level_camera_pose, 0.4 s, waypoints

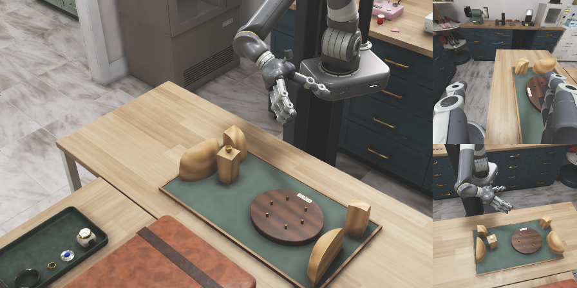R 246 941 1363, 62 46 -64, -72 2 -69, 152, tips 0 -92 176, 30 90 178, 0 90 178, -30 90 178. Base. Camera 1198, -2 62 78, 100 3 0
R562735591562546436428502431152t500500500i500500500m500500500r500500500 B500500500

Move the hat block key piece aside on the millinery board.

R550736589560553440429500429137t500512500i500488500m500488500r500488500
